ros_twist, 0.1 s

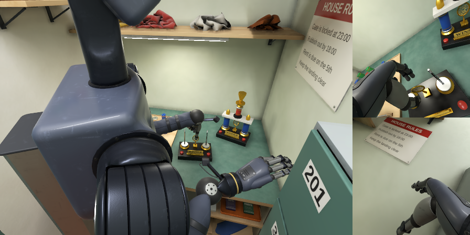R 469 -83 1138, 84 -2 -54, 54 -2 84, 96, tips 15 -12 123, 21 106 124, 4 106 125, -13 107 122, -28 104 102. L 423 404 933, 0 3 -100, -31 -95 -2, 46, tips 15 -16 124, 24 -77 125, 7 -77 125, -10 -40 66, -22 -40 59. Base. Camera 78 -361 1602, 24 80 -55, 96 -29 -1

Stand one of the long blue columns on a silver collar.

right_twist: {linear: {x: 0.000, y: 0.000, z: 0.000}, angular: {x: 0.00, y: 0.00, z: 0.00}}
right_gripper: {position: 0.096}
right_thumb: {thumb_x: 0.000, thumb_y: 0.000, thumb_z: 0.000}
right_index: {index_x: 0.000, index_y: 0.000, index_z: 0.000}
right_middle: {middle_x: 0.000, middle_y: 0.000, middle_z: 0.000}
right_ring: {ring_x: 0.000, ring_y: 0.000, ring_z: 0.000}
right_little: {little_x: 0.000, little_y: 0.000, little_z: 0.000}
left_twist: {linear: {x: -0.053, y: 0.074, z: 0.191}, angular: {x: 0.01, y: -0.03, z: 0.09}}
left_gripper: {position: 0.046}
left_thumb: {thumb_x: 0.000, thumb_y: 0.000, thumb_z: 0.000}
left_index: {index_x: 0.000, index_y: 0.000, index_z: 0.000}
left_middle: {middle_x: 0.000, middle_y: 0.000, middle_z: 0.000}
left_ring: {ring_x: 0.000, ring_y: 0.000, ring_z: 0.000}
left_little: {little_x: 0.000, little_y: 0.000, little_z: 0.000}
cmd_vel: {linear: {x: 0.000, y: 0.000}, angular: {z: 0.00}}
